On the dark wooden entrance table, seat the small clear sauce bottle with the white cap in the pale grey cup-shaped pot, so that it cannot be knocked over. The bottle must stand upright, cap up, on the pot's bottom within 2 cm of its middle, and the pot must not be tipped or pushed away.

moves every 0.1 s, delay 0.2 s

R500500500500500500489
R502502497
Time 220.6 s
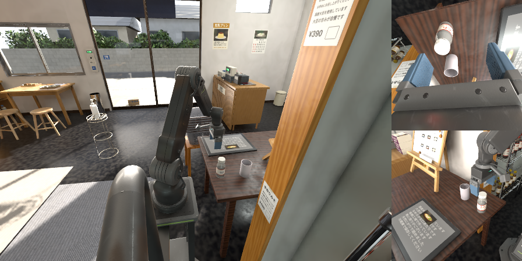C528 R529625443500600500485500599094

R506505493500500500479
R512510487
R517516482500500500480
R518521481
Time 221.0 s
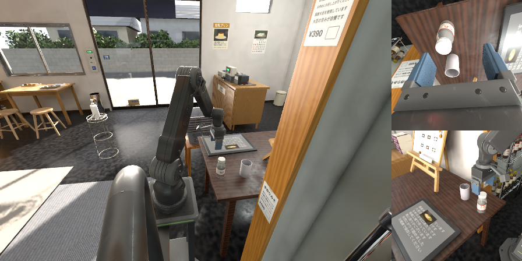C528 R530627441500600500484500599077

R516525483
R511523487
R506518493
R502511498
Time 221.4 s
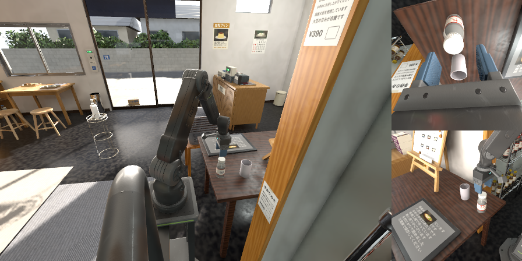C528 R537636434500600500485500599062

hold
hold
R500501500
R500506500
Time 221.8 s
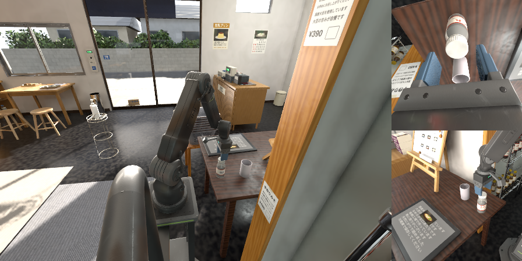C528 R538640433500600500485500599062

R500513500
R500518500
R501519500
R501518500
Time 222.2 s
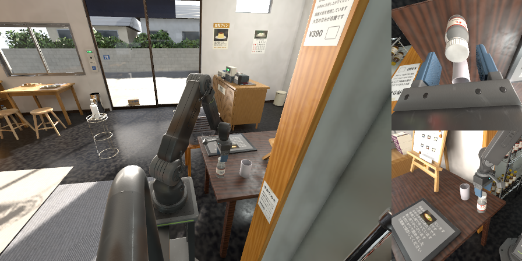C528 R538643433500600500485500599062

R500514500
R500508500
hold
hold
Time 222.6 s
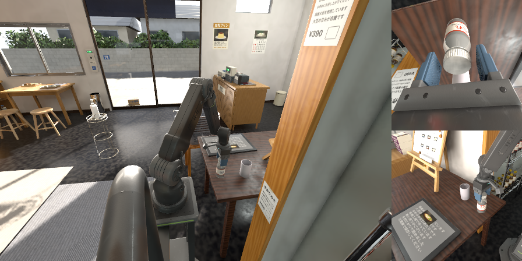C528 R538650433500600500485500599062

R500500500500500500474
hold
hold
hold
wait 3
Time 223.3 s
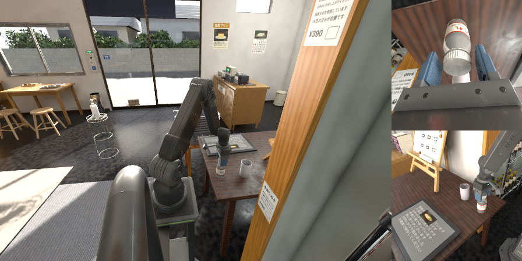C528 R538651433500600500485500599054

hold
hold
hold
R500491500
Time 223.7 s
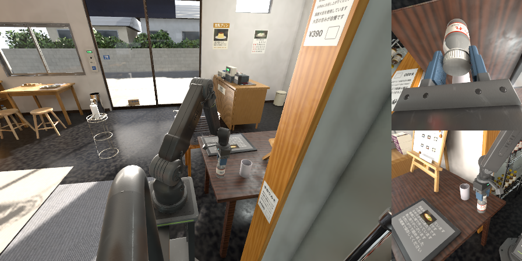C528 R538651433500600500485500599041

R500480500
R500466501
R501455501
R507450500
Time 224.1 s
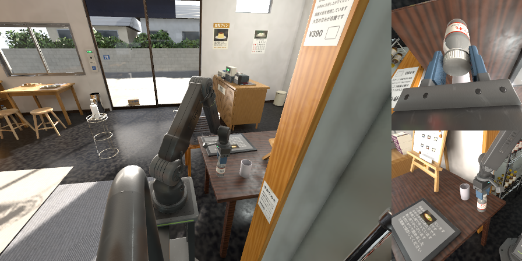C528 R538647433500600500485500599041

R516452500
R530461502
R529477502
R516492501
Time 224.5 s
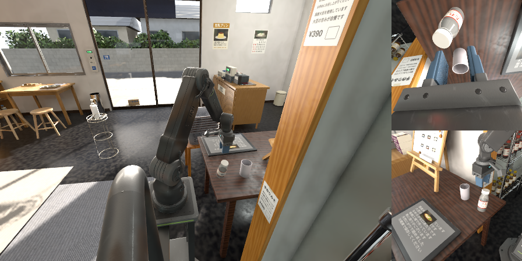C528 R541627433500600500484500599036

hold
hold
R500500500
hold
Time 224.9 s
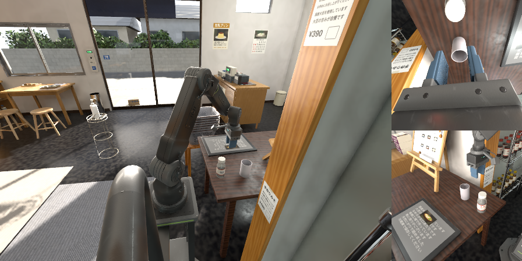C528 R549621434500600500485500599036

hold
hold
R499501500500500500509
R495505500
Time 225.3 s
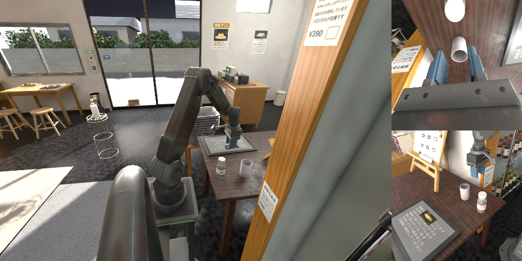C528 R549621434500600500485500599036

R490511499500500500517
R485519499
R481526499500500500525
R481531499
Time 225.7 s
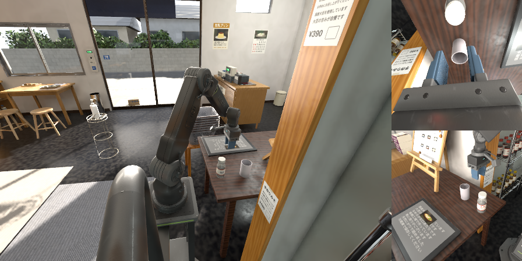C528 R547623433500600500485500599037

R484531499
R490525499
R495517499
hold
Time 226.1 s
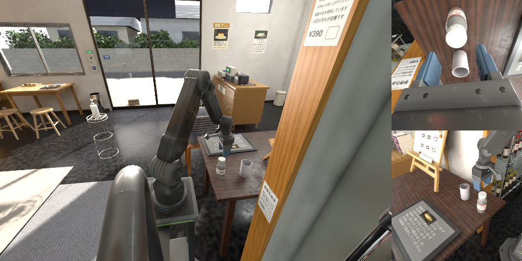C528 R540635433500600500485500599062

R500502500
hold
hold
R500506500
R500513500
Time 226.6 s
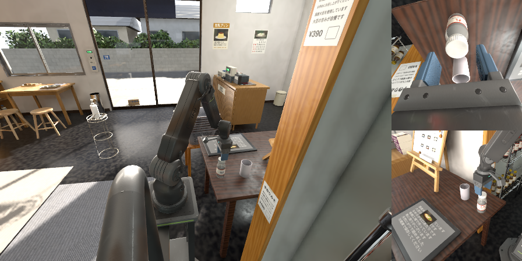C528 R539640433500600500485500599062

R500519500
R500520500
R500518500
R500514500
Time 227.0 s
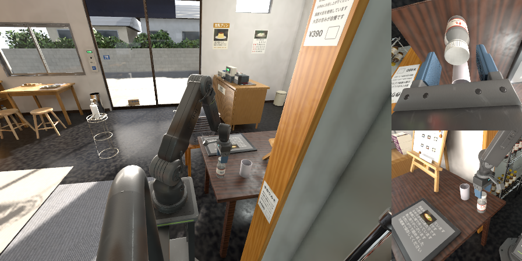C528 R538646433500600500485500599062

R500508500
hold
hold
R500500500500500500470
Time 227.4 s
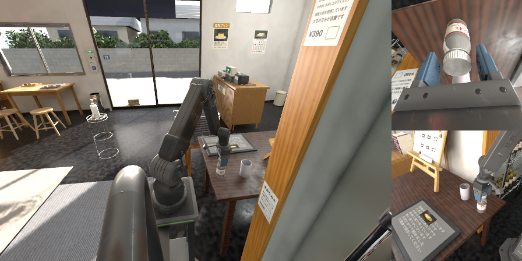C528 R538651433500600500485500599062

hold
hold
hold
hold
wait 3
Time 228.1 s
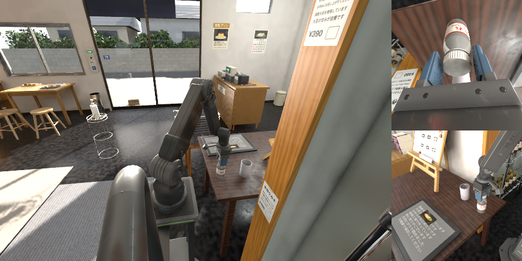C528 R538651433500600500485500599047

hold
hold
R500491500
R500480500
R500466501
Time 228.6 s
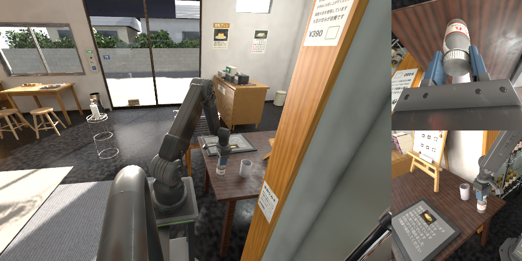C528 R538651433500600500485500599040

R502455501
R508449501
R516451501
R529460502
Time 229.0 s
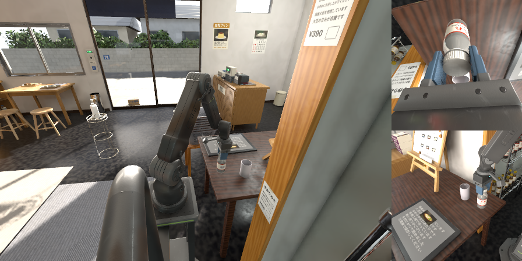C528 R539638433500600500485500599040

R542472502
R551485503
R553495503
R552501503
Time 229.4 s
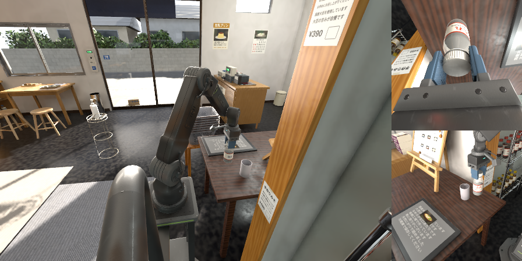C528 R550621434500600500485500599040

R547504503
R534507502
R520509501
R509506501
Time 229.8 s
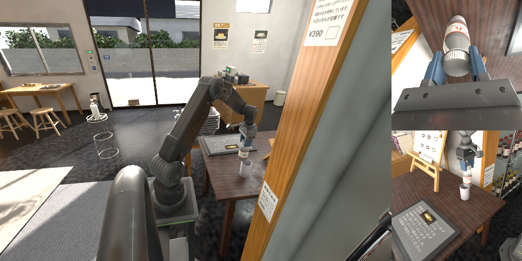C528 R572620435499600500485500599040

hold
hold
hold
hold
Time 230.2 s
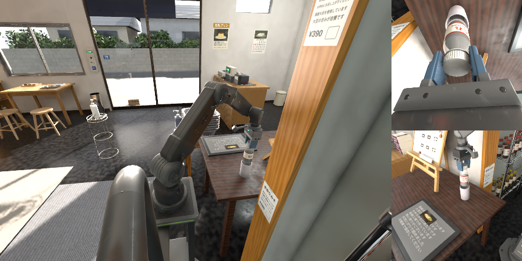C528 R577623435500600500485500599040

R500505500
R500509500
R500512500
R500512501
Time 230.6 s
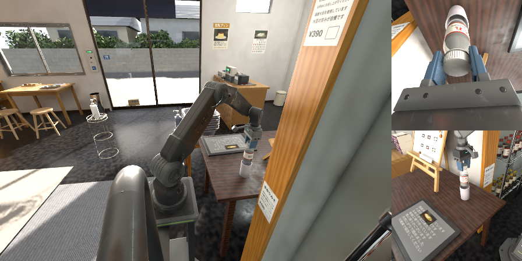C528 R577623435500600500485500599040

R499515500
R500518500
R500523500
R500527500
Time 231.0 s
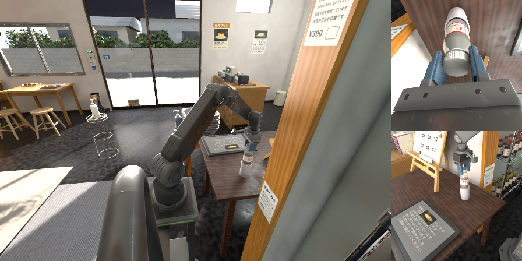C528 R577629435500600500485500599040

R500529500
R500528500
R500525500
R500520500
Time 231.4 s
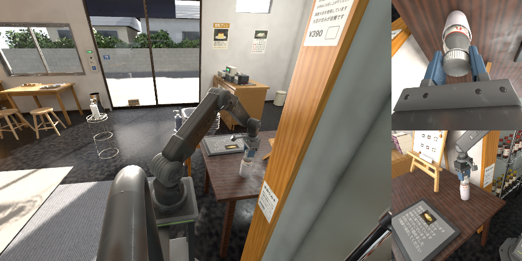C528 R577640435500600500485500599040

R500514500
R500508500
R500503500
R500501500
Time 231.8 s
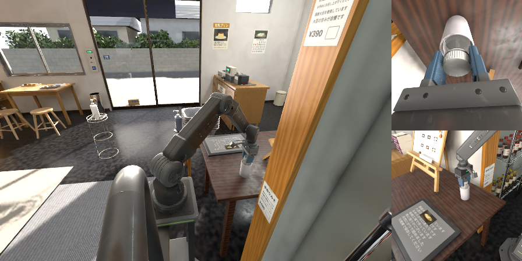C528 R577649435500600500485500599040

hold
hold
R500501500500500500521
hold
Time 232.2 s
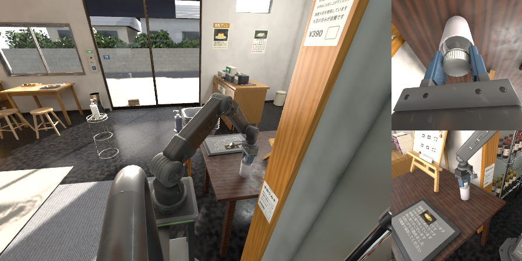C528 R577650435500600500485500599040

hold
hold
hold
hold
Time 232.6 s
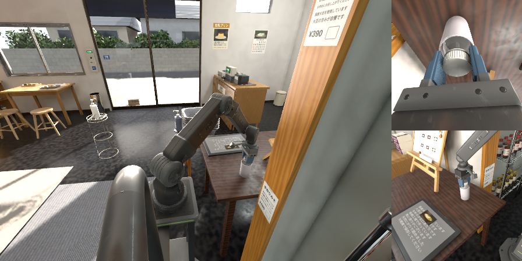C528 R577650435500600500485500599045

hold
hold
R500496500
R500489500
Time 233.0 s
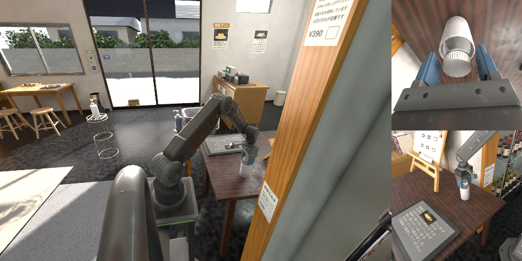C528 R577650435500600500485500599061

R500478500
R500466500
R500460500
R500459500
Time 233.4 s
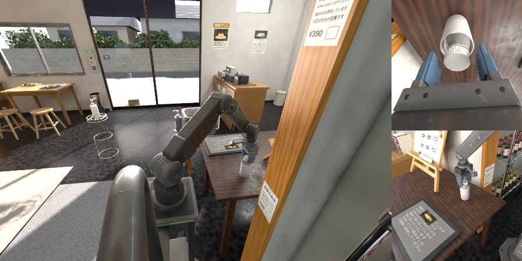C528 R577645435500600500485500599061

R500464500
R500474500
R500485500
hold
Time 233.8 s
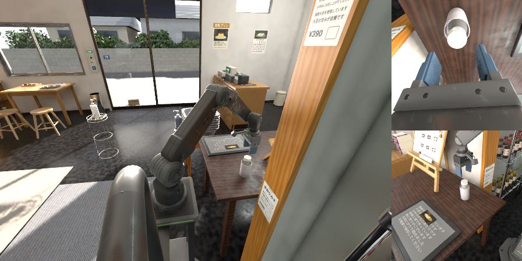C528 R577629435500600500485500599061

hold
hold
hold
hold
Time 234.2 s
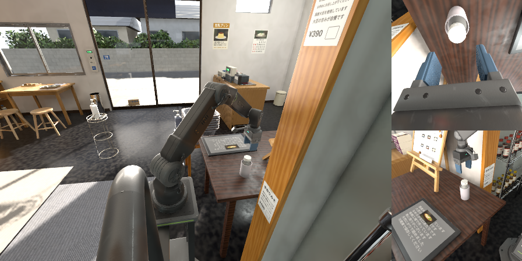C528 R577625435500600500485500599061

hold
hold
hold
hold
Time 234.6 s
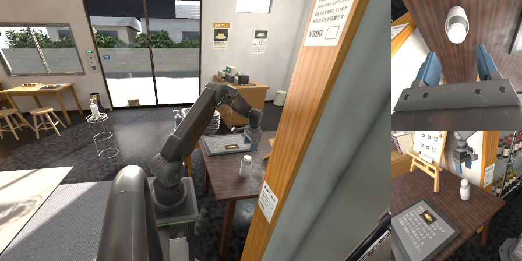C528 R577625435500600500485500599061

hold
hold
hold
hold
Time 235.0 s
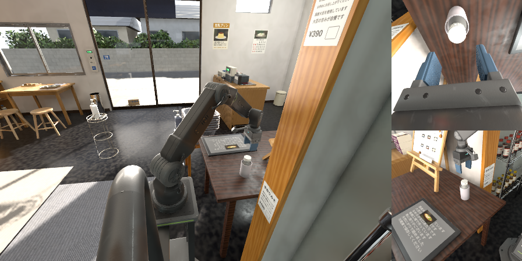C528 R577625435500600500485500599061

done
